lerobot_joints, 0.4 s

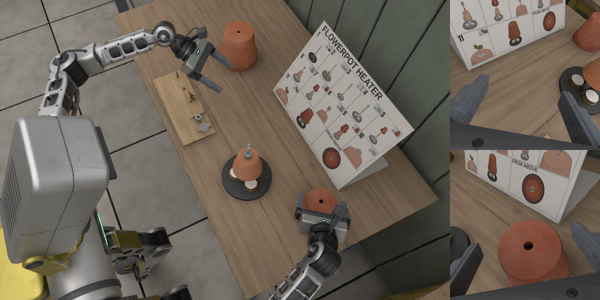R joints 47 23 -28 77 -112 61 -33, 633 -105 123, 52 66 -55, 79 -62 0, 106. L joints 49 71 -40 90 -69 55 -41, 543 341 199, 58 -58 -57, -71 -70 0, 83. Torso joints 395. Base. Camera 290 -289 1079, 16 41 -90, 91 -42 -3
{"right_j1.pos": 46.6, "right_j2.pos": 22.9, "right_j3.pos": -28.3, "right_j4.pos": 76.6, "right_j5.pos": -112.1, "right_j6.pos": 61.4, "right_j7.pos": -33.3, "right_grip.pos": 96, "left_j1.pos": 49.4, "left_j2.pos": 71.4, "left_j3.pos": -40.1, "left_j4.pos": 89.5, "left_j5.pos": -68.7, "left_j6.pos": 55.4, "left_j7.pos": -41.4, "left_grip.pos": 76, "t1.pos": 394.8, "forward.pos": 0.0, "left.pos": 0.0, "turn_left.pos": 0.0}

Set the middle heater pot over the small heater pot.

{"right_j1.pos": 44.9, "right_j2.pos": 20.9, "right_j3.pos": -27.4, "right_j4.pos": 73.8, "right_j5.pos": -113.2, "right_j6.pos": 59.6, "right_j7.pos": -36.5, "right_grip.pos": 96, "left_j1.pos": 49.4, "left_j2.pos": 71.4, "left_j3.pos": -40.0, "left_j4.pos": 89.5, "left_j5.pos": -68.7, "left_j6.pos": 55.5, "left_j7.pos": -41.5, "left_grip.pos": 76, "t1.pos": 394.6, "forward.pos": -0.2, "left.pos": 0.0, "turn_left.pos": 0.0}
